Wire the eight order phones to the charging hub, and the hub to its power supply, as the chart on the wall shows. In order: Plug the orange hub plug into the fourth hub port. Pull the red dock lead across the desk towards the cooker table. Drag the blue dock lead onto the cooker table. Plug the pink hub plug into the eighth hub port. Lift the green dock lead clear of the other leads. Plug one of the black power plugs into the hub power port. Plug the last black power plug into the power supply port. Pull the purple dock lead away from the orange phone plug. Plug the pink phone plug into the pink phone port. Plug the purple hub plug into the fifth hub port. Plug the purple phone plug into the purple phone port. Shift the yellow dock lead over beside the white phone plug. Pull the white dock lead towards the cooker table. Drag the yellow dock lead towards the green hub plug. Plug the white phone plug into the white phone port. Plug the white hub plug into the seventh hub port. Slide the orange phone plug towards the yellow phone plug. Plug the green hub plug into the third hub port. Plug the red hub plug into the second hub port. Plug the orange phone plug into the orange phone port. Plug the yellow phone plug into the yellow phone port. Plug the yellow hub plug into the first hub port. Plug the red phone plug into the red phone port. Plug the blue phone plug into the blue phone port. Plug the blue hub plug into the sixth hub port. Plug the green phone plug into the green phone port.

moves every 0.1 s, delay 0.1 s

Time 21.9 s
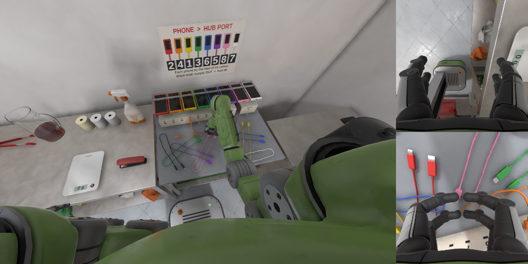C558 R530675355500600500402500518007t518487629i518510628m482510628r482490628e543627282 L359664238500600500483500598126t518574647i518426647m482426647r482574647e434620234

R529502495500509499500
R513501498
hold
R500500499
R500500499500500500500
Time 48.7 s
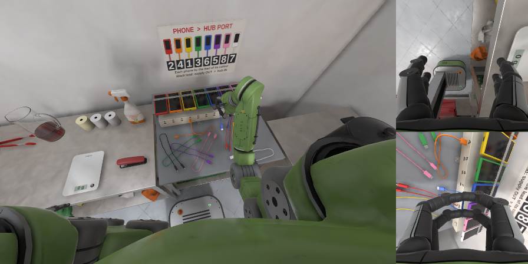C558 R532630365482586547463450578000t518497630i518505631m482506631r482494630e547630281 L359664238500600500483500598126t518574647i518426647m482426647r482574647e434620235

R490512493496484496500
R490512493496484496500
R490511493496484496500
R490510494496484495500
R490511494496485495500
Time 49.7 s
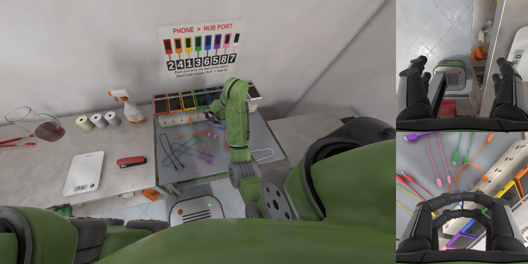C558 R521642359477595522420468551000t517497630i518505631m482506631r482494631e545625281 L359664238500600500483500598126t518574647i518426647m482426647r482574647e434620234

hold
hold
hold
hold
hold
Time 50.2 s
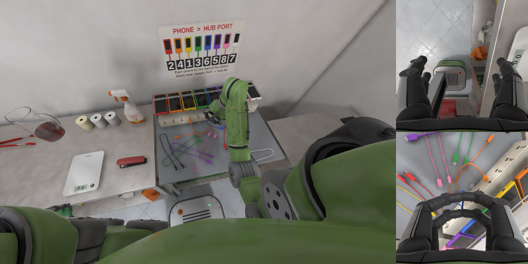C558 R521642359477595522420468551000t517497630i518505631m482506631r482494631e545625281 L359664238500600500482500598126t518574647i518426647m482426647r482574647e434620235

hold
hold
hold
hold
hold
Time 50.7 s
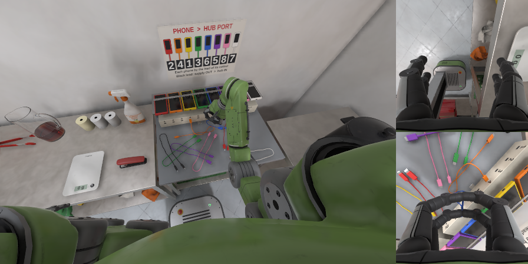C558 R521642359477595522420468551000t517497630i518505631m482506631r482494631e545625281 L359664238500600500483500598126t518574647i518426647m482426647r482574647e434620235

hold
hold
hold
hold
hold
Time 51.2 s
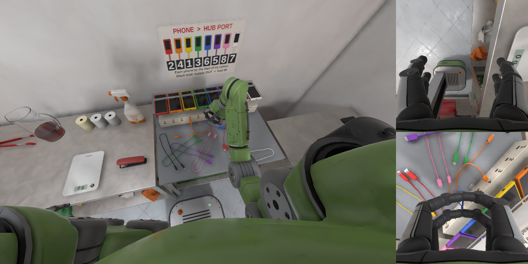C558 R521642359477595522420468551000t517497630i518505631m482506631r482494631e545625281 L359664238500600500483500598126t518574647i518426647m482426647r482574647e434620235

hold
hold
hold
hold
hold
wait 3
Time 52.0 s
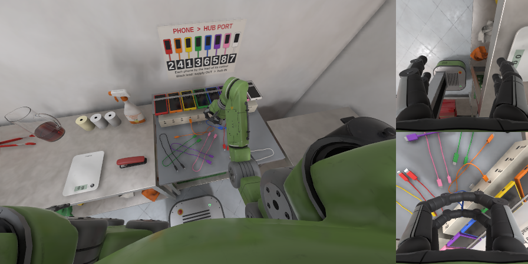C558 R521642359477595522420468551000t517497630i518505631m482506631r482494631e545625281 L359664238500600500483500598126t518574647i518426647m482426647r482574647e434620235

hold
hold
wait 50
R513495501502497499500
R525490504505495497500
R531487505506494496500
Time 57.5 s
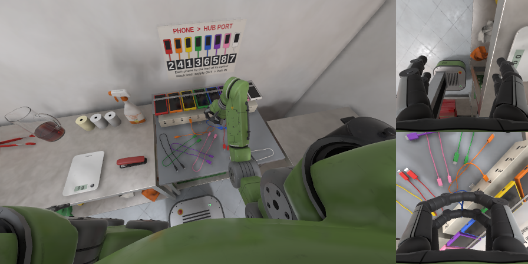C558 R523641359477595523419468549000t517497630i518505631m482506631r482494631e545625281 L359664238500600500482500598126t518574647i518426647m482426647r482574647e434620234

R532486506506494496500
R533486506505494496500e508490500 Le500501500
R532486506505495496500e508490500 Le500502500
R531485505506495496500
R530484504507494496500
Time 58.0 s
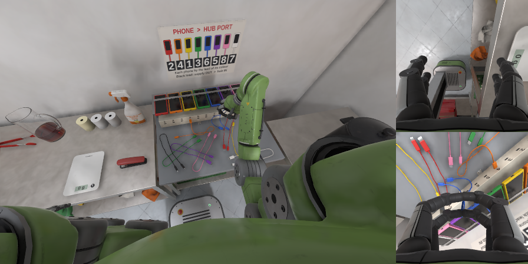C558 R540635363480593530412470536000t517497630i518505631m482506631r482494631e549621282 L359665238500600500483500598126t518574647i518426647m482426647r482574647e434621235

R528479504508492496500
R524476503509490496500
R521472501511489496500
R518470500511489496500
R516470499511490496500
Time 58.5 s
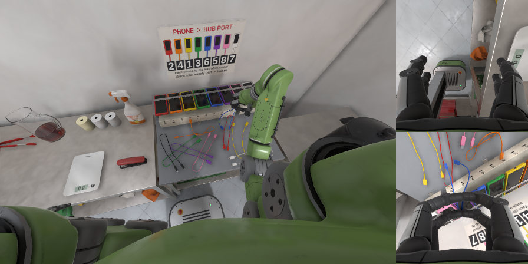C558 R553624366481589542406472517000t517497630i518505631m482506631r482494631e554618282 L359665238500600500483500598126t518574647i518426647m482426647r482574647e434621234

R513474499509491496500
R508484499505494498500
R503494500502498499500
hold
hold
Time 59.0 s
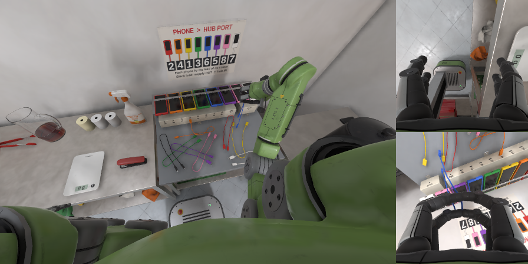C558 R558613366479584550403475501000t517497630i518505631m482506631r482494631e557615283 L359665238500600500483500598126t518574647i518426647m482426647r482574647e434621235

hold
hold
hold
hold
hold
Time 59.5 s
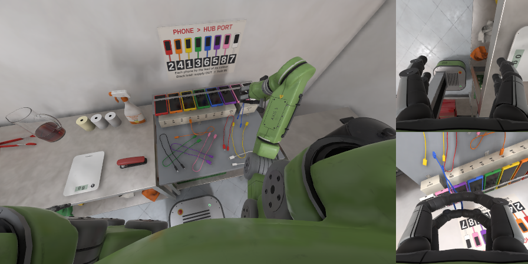C558 R558613366479584550403476501000t517497630i518505631m482506631r482494631e557615283 L359665238500600500483500598126t518574647i518426647m482426647r482574647e434621235

hold
hold
hold
hold
hold
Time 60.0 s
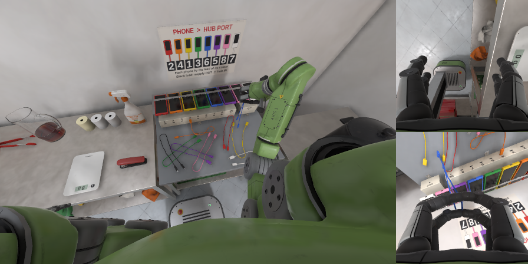C558 R558613366479584550403476501000t517497630i518505631m482506631r482494631e557615283 L359665238500600500483500598126t518574647i518426647m482426647r482574647e434621235

hold
hold
hold
hold
hold
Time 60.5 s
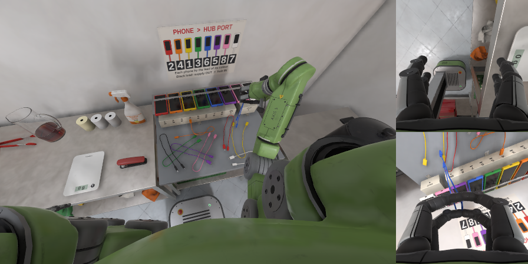C558 R558613366479584550403476501000t517497630i518505631m482506631r482494631e557615283 L359665238500600500483500598126t518574647i518426647m482426647r482574647e434621235

hold
hold
hold
hold
hold
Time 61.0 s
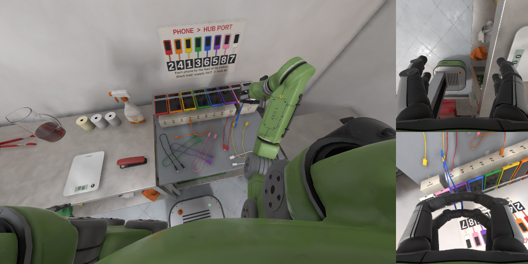C558 R558613366479584550403476501000t517497630i518505631m482506631r482494631e557615283 L359665238500600500483500598126t518574647i518426647m482426647r482574647e434621235

hold
hold
hold
hold
hold
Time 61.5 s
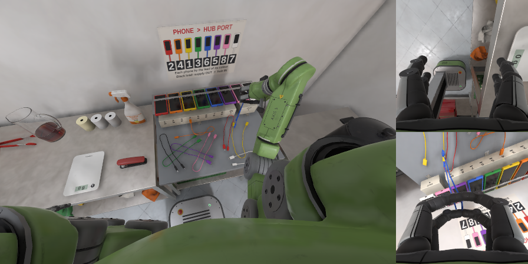C558 R558613366479584550403476501000t517497630i518505631m482506631r482494631e557615283 L359665238500600500483500598126t518574647i518426647m482426647r482574647e434621235

hold
hold
hold
hold
hold
hold
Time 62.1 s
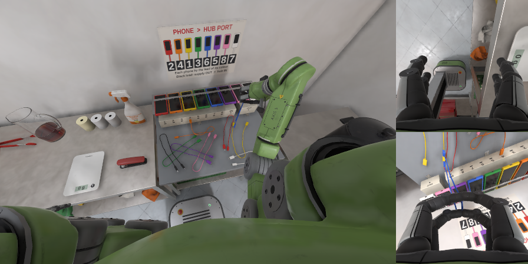C558 R558613366479584550403476501000t517497630i518505631m482506631r482494631e557615283 L359665238500600500483500598126t518574647i518426647m482426647r482574647e434621235

hold
hold
hold
hold
hold
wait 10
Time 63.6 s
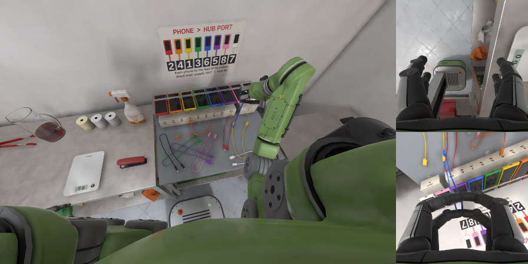C558 R558613366479584550403476501000t517497630i518505631m482506631r482494631e557615283 L359665238500600500483500598126t518574647i518426647m482426647r482574647e434621235

hold
hold
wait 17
R516498504499489488500
R531497509498478476500
R538497511498473470500
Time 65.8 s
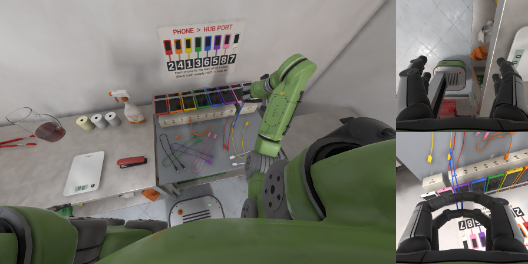C558 R563613368484587547401487490000t517497630i518505631m482506631r482494631e557613284 L359665238500600500483500598126t518574647i518426647m482426647r482574647e434621235

R540498511498471468500
R541498512498470467500e504491514
R540498513498470468500e504499515
R538498514498469469500e504499511
R538498514498467470500e505498507
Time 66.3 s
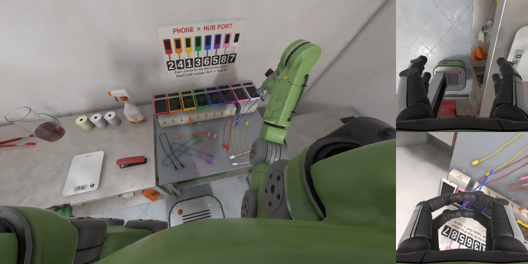C558 R584612375511590542429537440000t517497630i518505631m482505631r482493631e559604291 L359664238500600500482500598126t518574647i518426647m482426647r482574647e434621234

R538499515497466471500e506501505
R537500515497467472500e507503504
R533503512497471476500e506505501
R529508508497477481500e506505498
R520515502496486490500r500534466
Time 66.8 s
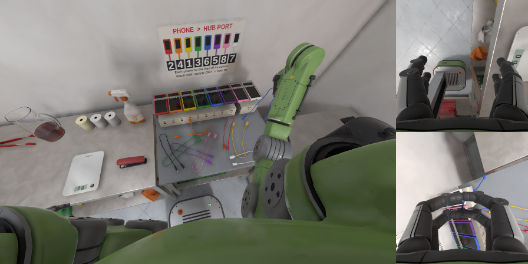C558 R604612382527584547495550414000t517497630i518505631m482505631r482493631e563603294 L359664238500600500482500598126t518574647i518426647m482426647r482574647e434621234

R512519494495495497500
R508522481493500499500
R508524470490502499500
R509524463489502499500
R510524461488502500500
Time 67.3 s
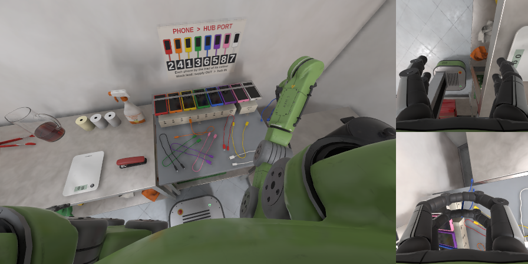C558 R610624374529588538504538408000t517497630i518505631m482505631r482493631e564606290 L359664238500600500483500598126t518574647i518426647m482426647r482574647e434621234

R510526461488502500500
R509528462489502501500e498510485
R508530464490502502500e498513486 Le501497500
R508533466491501502500
R509534467491500502500
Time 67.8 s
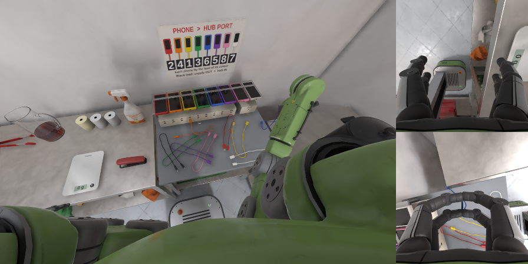C558 R615639354529594519501520402000t517497630i518505631m482505631r482493631e563611281 L359663238500600500483500598126t518574647i518426647m482426647r482574647e434620235

R508535467491500503500
R508534467492501503500
R508535469493501503500
R507534473494500502500
R506533476496500501500
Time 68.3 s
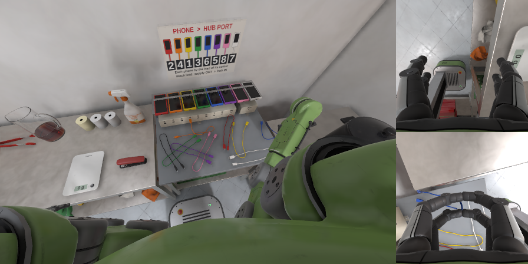C558 R619658337524597506500506400000t517497630i518505631m482505631r482494631e561617273 L359664238500600500482500598126t518574647i518426647m482426647r482574647e434620235

R506532478497500500500
R505533480
R505533481499501499500
R504533481498500499500
R504527484
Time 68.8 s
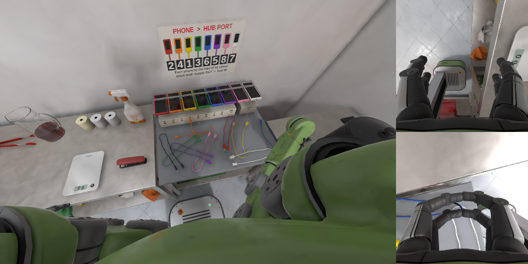C558 R622676326524597501499501400000t517497630i518505631m482505631r482494631e558623267 L359664238500600500483500598126t518574647i518426647m482426647r482574647e434620235

R503521487499500500500t501523479i500466466r500533467
R502511491t501515486i500474477m500475477r500526477
R501504494t501499496i500494492m500495492r500506492
Rt500486501i500511499m500512499r500491499
Rt500486502i500514500m500515499r500489499
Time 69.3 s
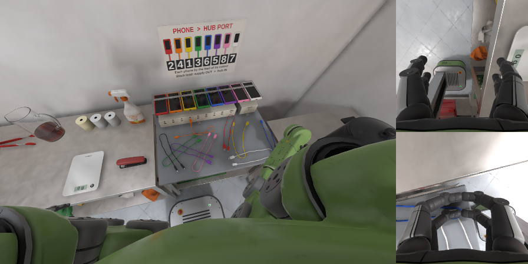C558 R623684321524597500500500400000t518494629i518505629m482505630r482490630e557626264 L359664237500600500483500598126t518574647i518426647m482426647r482574647e434620234

Rm500516502r500490500
Rt500496500m500507501r500493500
Rr500498500
Rm500499500r500501500
Rr500503500
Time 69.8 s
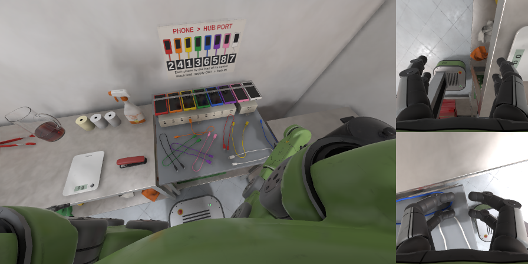C558 R623684321524597500500500400021t518481631i518519630m482519630r482479630e557626264 L359664238500600500482500598126t518574647i518426647m482426647r482574647e434620235

R500499500
R500496499
R500491500
R498482501500503503500
R497474503501507507500
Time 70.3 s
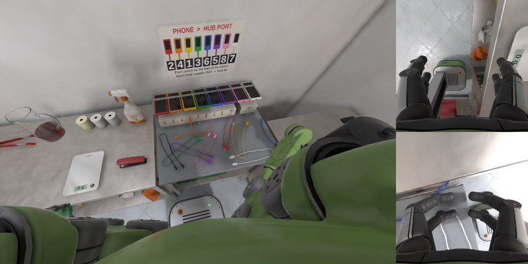C558 R623681322524597500499500400022t518481631i518519630m482518630r482482630e557626264 L359664238500600500483500598126t518574647i518426647m482426647r482574647e434620235

R496470505501509511500
R495471505501509511500
R497481503500506507500
R499493501
R500498500500501501500
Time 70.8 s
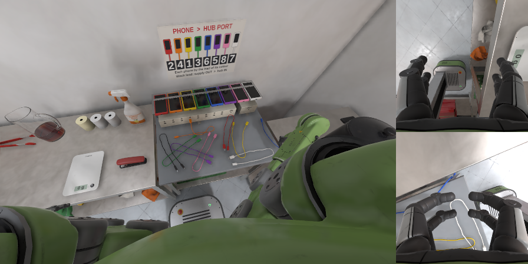C558 R620669324509600499486500401022t518481631i518519630m482518630r482482630e562619269 L359664238500600500482500598126t518574647i518426647m482426647r482574647e434620235

hold
hold
R500500499
hold
hold
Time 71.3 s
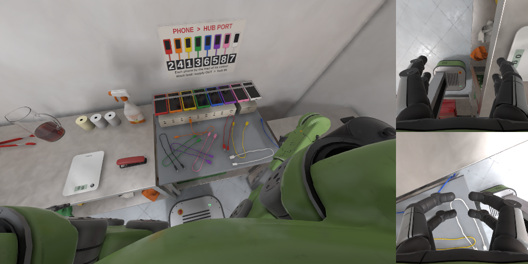C558 R620669324509600499486500401022t518481631i518519630m482518630r482482630e562619269 L359664238500600500482500598126t518574647i518426647m482426647r482574647e434620235

hold
hold
hold
hold
R508506507499513498500
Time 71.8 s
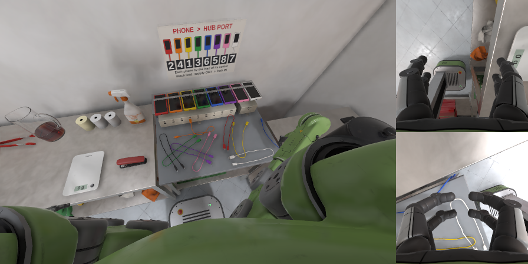C558 R620669324509600499486500401022t518481631i518519630m482518630r482482630e562619269 L359664238500600500482500598126t518574647i518426647m482426647r482574647e434620235

R516511515498527495500t500506497i500490496m500490496r500510496
R518514518497534494500t500502500i500498500m500498500r500502500
R517515516498536494500t500505498i500492497m500493497r500507497
R514514512498536495500t500512494i500482490m500483490r500517490
R509511507498533497500t500501500i500498500m500498500r500502500
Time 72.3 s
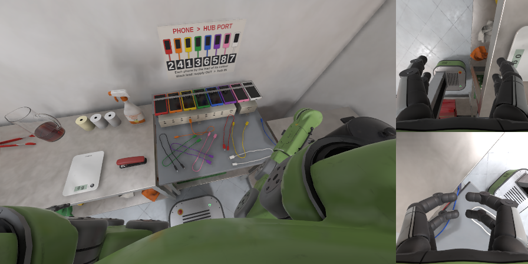C558 R628675330514598488438499422010t518486629i518512628m482512628r482488628e569621278 L359664238500600500483500598126t518574647i518426647m482426647r482574647e434620234

R505506502499521498500t500495503i500507504m500507504r500493504
R501502499500508499500i500511506r500491505
Rm500506503r500494503
hold
hold
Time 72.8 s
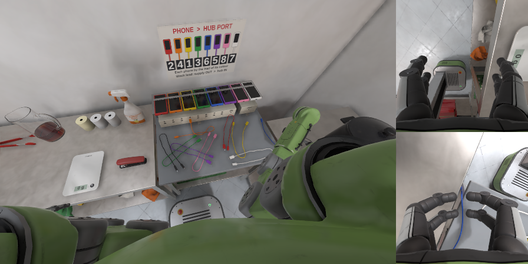C558 R629678332512598483420500440015t518484630i518515630m482515630r482485630e573621283 L359664238500600500482500598126t518574647i518426647m482426647r482574647e434620235

hold
R499510502499498499500t500503499i500498499m500498499r500502499
R498519503498496498500t500506498i500494497m500494497r500506497
R498519502498497498500t500502500i500497499m500497499r500503499
R499513501t500499501i500500501m500501501r500499501
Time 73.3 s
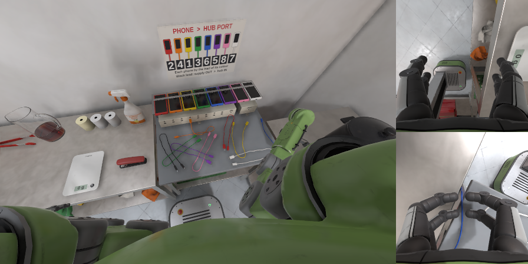C558 R629683332514597481422500438008t518488629i518512629m482512629r482488629e572623284 L359664238500600500483500598126t518574647i518426647m482426647r482574647e434620235

R500507499i500502502
hold
hold
Rt500503500i500497500m500499501r500502501
Rt500506500i500495500m500496501r500504501
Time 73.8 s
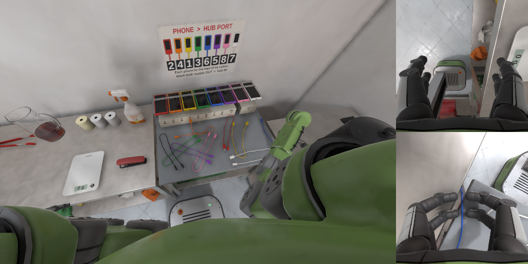C558 R629686333515597481422500437011t518486630i518513631m482513630r482487630e572624284 L359664238500600500482500598126t518574647i518426647m482426647r482574647e434620235

Ri500495500
R500501499t500504500i500495500m500496500r500504500
Rt500503500i500495500m500496500r500504500
Rt500503500i500496500m500496501r500504501
Rt500504500i500496500m500496501r500504501
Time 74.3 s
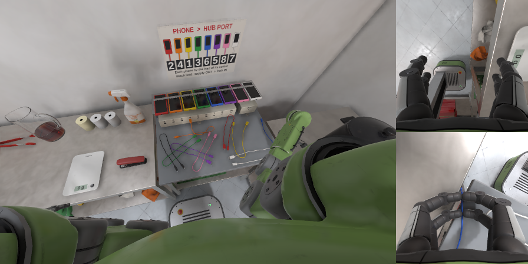C558 R629686333515597482422500437000t518493631i518507631m482508630r482493630e572624284 L359664238500600500482500598126t518574647i518426647m482426647r482574647e434620235

Rt500504500i500494500m500496501r500505501
Rt500505500i500494499m500495500r500505500
Rt500506499m500499499r500501499
R500503499t500508494i500487491m500488493r500511493
Rt500516486i500475479m500476482r500524482
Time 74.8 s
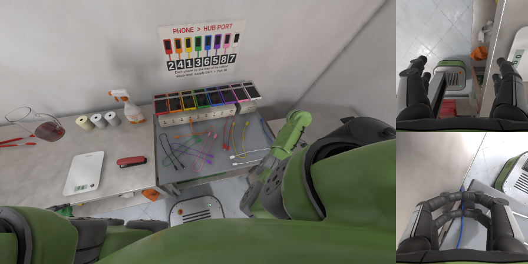C558 R629685333515597482422500437000t518495633i518506634m482507631r482493631e572624284 L359664238500600500483500598126t518574647i518426647m482426647r482574647e434620235

Rt500523478i500466465m500467470r500533470
R500499499t500524476i500464462m500465465r500535465
R500496499t501524477
R500496499i500465464
hold
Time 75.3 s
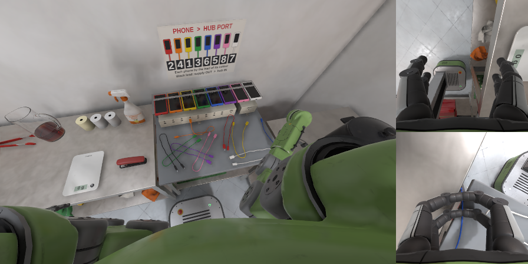C558 R629685333515597481422500437000t518497631i518505631m482506631r482494631e572624284 L359664238500600500483500598126t518574647i518426647m482426647r482574647e434620234

hold
Rt499523478
hold
Ri500465464
hold
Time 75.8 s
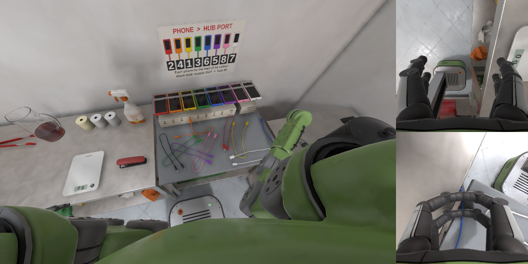C558 R629684333515597481422500437000t519497631i518505631m482506631r482494631e572624284 L359664238500600500483500598126t518574647i518426647m482426647r482574647e434620234

hold
hold
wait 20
R501499497500501500500
R504496488501506501500
R507494478502512501500
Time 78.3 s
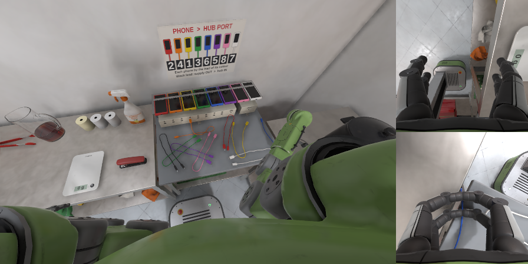C558 R629684332515597481421500439000t519497631i518505631m482506631r482494631e572624284 L359664238500600500483500598126t518574647i518426647m482426647r482574647e434620234

R509492472502514501500
R509491470502513502500
R509489469502511502500
R508487469502508501500
R505481471503504500500e493494483 Le500501500
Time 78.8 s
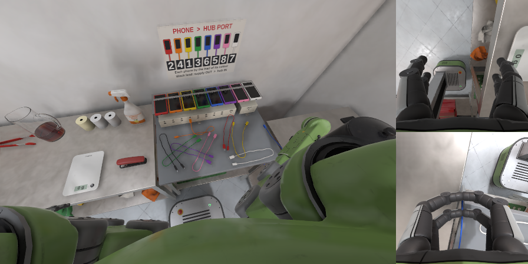C558 R634679317508598483409500458000t519497631i518505631m482506631r482494631e572624277 L359664238500600500482500598126t518574647i518426647m482426647r482574647e434620235

R501474474503500499500
R498467478503496497500
R496462482504493496500
R496459487504491496500
R497458491504490495500
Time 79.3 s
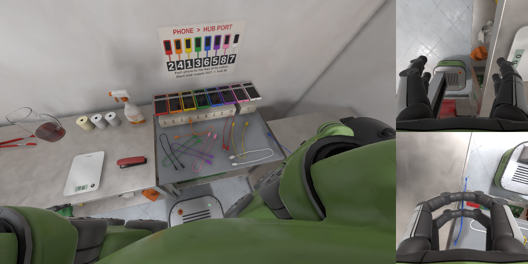C558 R634664305513599492412508454000t519497631i518505631m482506631r482494631e566621268 L359665238500600500483500598126t518574647i518426647m482426647r482574647e434621235

R498458495504488493500
R499457498505488491500
R500457500505488491500e493497495
R500458501505488491500e496500497
R500459501505488491500e498499498
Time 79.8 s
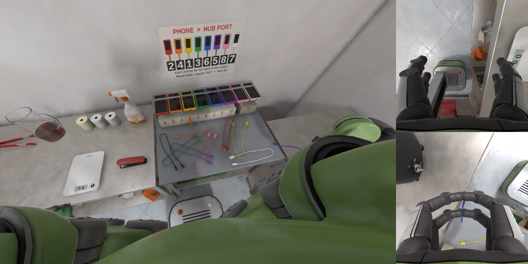C558 R633640304529596505426526437000t519497631i518505631m482506631r482494632e560616263 L359664238500600500483500598126t518574647i518426647m482426647r482574647e434621235

R501459501504488490500e501499500 Le499499500
R501461502503490490500e500497501
R500464503503492491500
R500465503502493491500
R501465503502493490500r500535463
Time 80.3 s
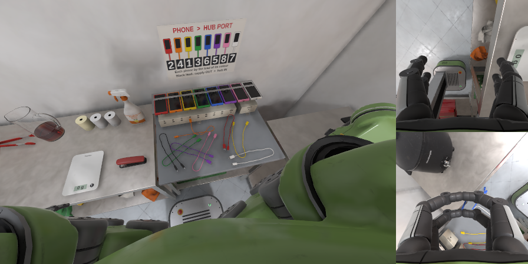C558 R634618306543588519446542427000t519497631i518505631m482505631r482494632e559614262 L359663238500600500483500598126t518574647i518426647m482426647r482574647e434620235

R501464503502492490500
R500464503502492490500
R500467503502493490500
R501470503502494491500
R501482502501496495500
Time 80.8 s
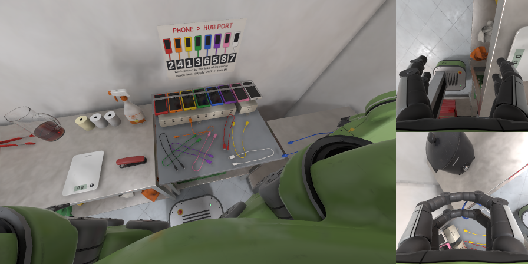C558 R634599308556578528465553423000t519497631i518505631m482505631r482494632e560611263 L359663238500600500483500598126t518574647i518426647m482426647r482574647e434620235

R501493500
Rm500467466e512512508
Re511512507
Re510511507
Re510511507
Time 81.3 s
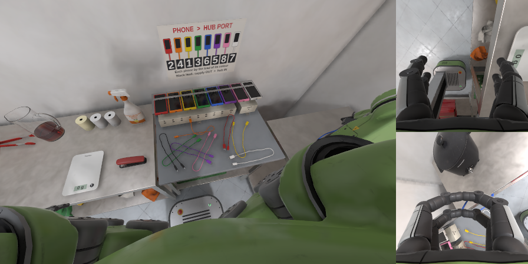C558 R634596308557576530468554422000t519497631i518505631m482505631r482494632e561610264 L359663238500600500483500598126t518574647i518426647m482426647r482574647e434620235

hold
hold
hold
hold
hold
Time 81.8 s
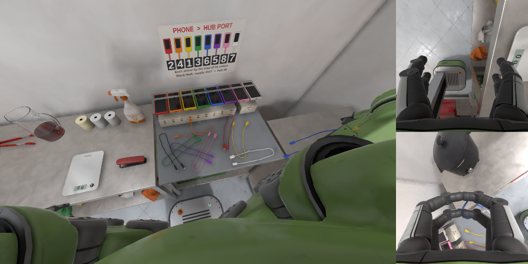C558 R634596308557576530468554422000t519497631i518505631m482505631r482494632e561610264 L359663238500600500483500598126t518574647i518426647m482426647r482574647e434620235

hold
hold
hold
hold
hold
